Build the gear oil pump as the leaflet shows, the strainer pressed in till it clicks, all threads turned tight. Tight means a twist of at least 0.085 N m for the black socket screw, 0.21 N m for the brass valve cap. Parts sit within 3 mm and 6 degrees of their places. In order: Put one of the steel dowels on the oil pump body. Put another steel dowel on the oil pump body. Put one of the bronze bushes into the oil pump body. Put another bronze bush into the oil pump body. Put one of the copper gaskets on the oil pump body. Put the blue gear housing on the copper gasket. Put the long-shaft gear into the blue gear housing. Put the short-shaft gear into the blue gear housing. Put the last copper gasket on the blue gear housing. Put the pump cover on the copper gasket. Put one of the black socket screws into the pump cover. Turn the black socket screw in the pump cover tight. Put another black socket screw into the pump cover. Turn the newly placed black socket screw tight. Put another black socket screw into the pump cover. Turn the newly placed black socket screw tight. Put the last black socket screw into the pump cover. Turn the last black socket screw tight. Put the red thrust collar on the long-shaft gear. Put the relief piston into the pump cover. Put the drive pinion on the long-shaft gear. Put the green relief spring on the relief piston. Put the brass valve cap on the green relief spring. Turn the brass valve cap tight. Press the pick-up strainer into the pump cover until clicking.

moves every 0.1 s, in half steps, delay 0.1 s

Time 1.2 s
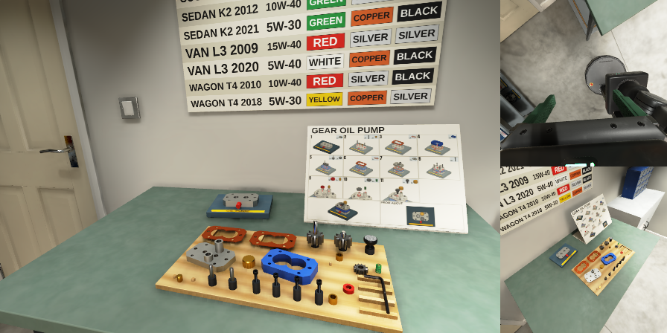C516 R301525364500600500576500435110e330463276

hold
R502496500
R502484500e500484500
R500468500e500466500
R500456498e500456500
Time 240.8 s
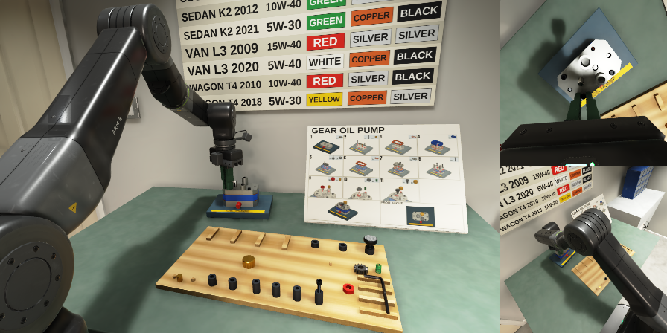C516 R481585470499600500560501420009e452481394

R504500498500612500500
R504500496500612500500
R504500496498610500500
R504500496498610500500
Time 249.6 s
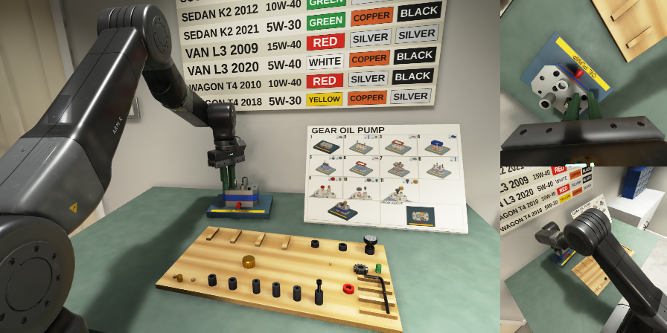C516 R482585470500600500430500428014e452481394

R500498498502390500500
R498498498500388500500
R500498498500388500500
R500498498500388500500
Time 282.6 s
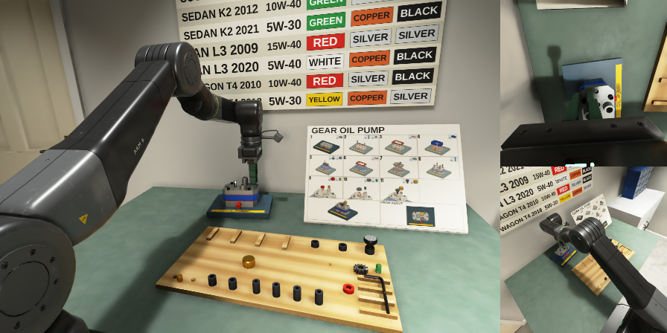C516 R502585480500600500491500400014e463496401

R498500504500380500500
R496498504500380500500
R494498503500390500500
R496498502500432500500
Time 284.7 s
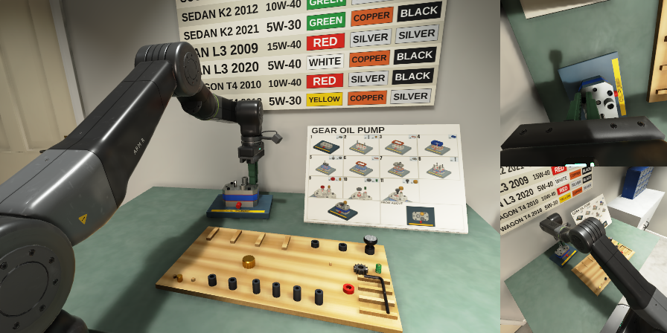C516 R502585479499600500454500411009e463495401

R500498496500526500500
hold
hold
R502498498500500500510
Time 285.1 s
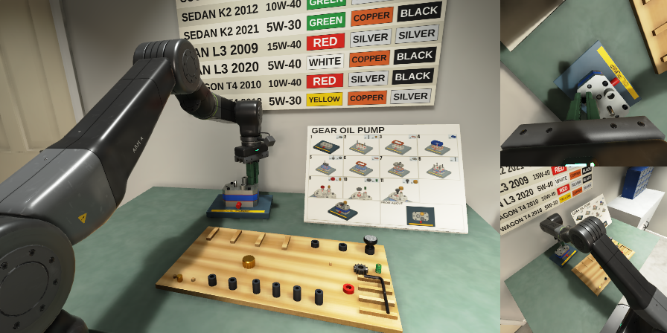C516 R502585479500600500429500430009e463495400

R502498498500500500506
hold
R502498498500498498500
hold
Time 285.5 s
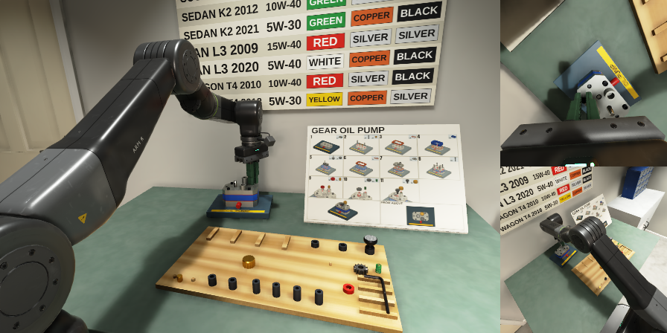C516 R502585479499600500428500430013e463495400

hold
R498498498500492500500
R500498500500450500500
R502500502500406500500
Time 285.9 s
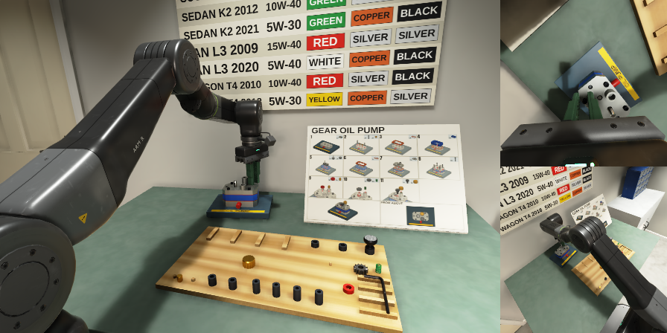C516 R502585479500600500430500428015e463495400

R502500504500384500500
R499498506500380500500
R497496506500380500500
R498498504500380500500
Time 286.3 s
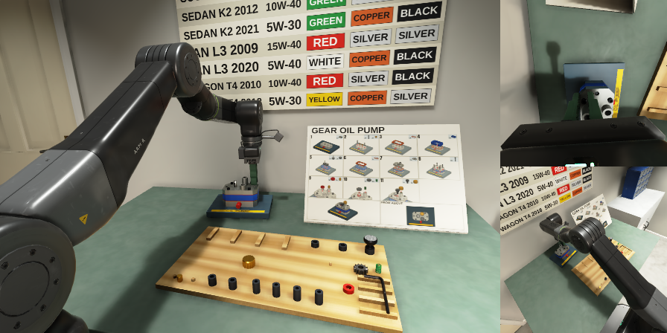C516 R502585480500600500502500400015e463496401

R496498504500380500500
R494498503500388500500
R496498502500430500500
hold
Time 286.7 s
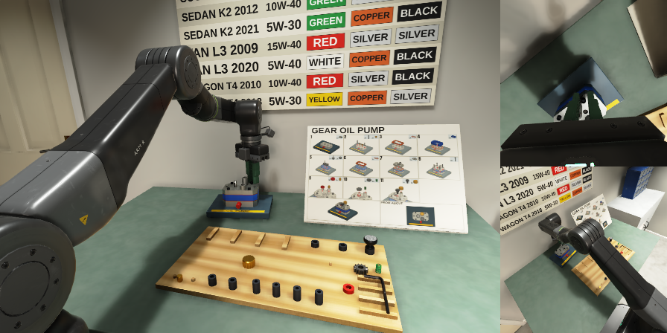C516 R502585481500600500578500438015e462497402

hold
R500498498500500500500
hold
hold
R498498498500500500485
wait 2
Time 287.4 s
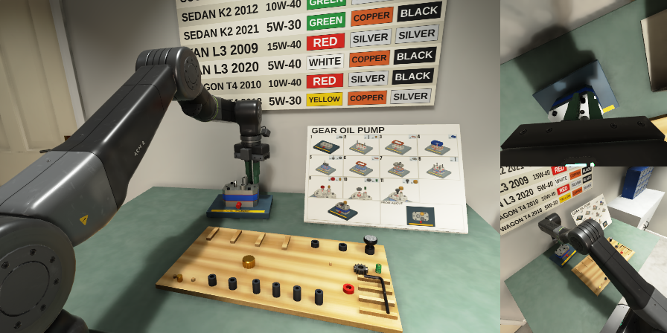C516 R502585481500600500584500446015e462498402

hold
hold
hold
R502498496500508500500
R503498494500550500500
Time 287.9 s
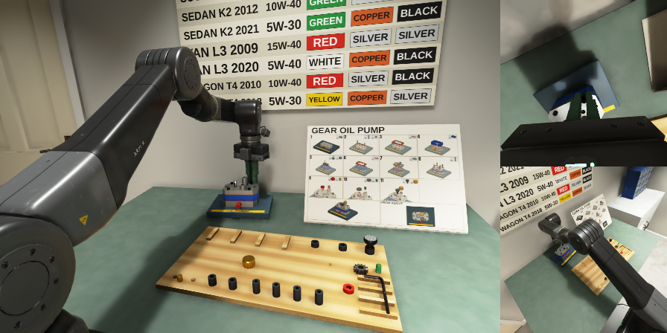C516 R501585482500600500584500447009e462498402

R505498492500596500500
R505498490500616500500
R503498490500620500500
R501498490500620500500
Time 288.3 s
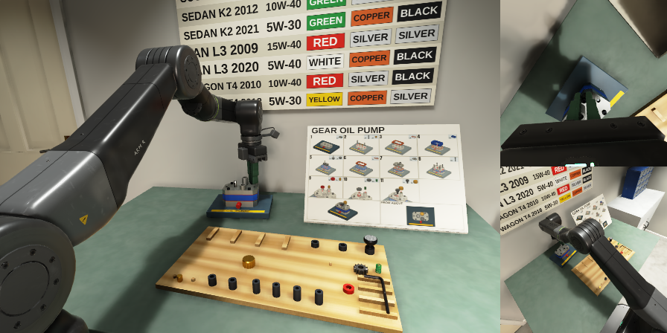C516 R502585481500600500541500409009e463497401

R501498490498620500500
R499498490498620500500
R497498492500612498500
R499498494500570498500
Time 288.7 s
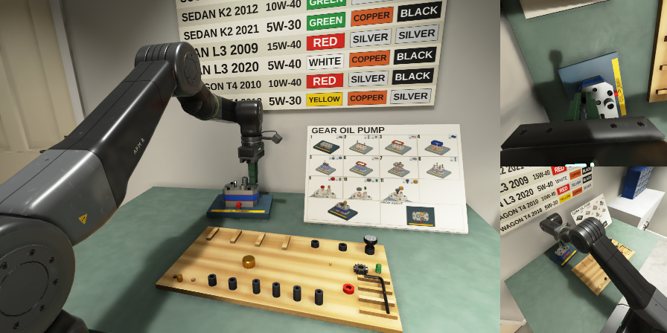C516 R502585479499600500454500411009e463496401

R500498496500526500500
hold
hold
R500498498500498500510
